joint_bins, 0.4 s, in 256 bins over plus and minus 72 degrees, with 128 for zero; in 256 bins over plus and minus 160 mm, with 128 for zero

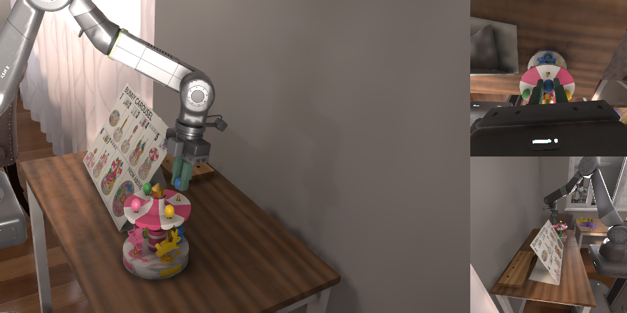R joints 29 41 74 -5 72 143, 482 -329 1004, -14 -2 -99, 16 -99 -1, 20. Torso joints 478. Base. Camera 10 -1172 1570, 53 72 -45, 83 -55 10

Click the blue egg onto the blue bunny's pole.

128 128 128 128 128 128 1 128 128 128 128
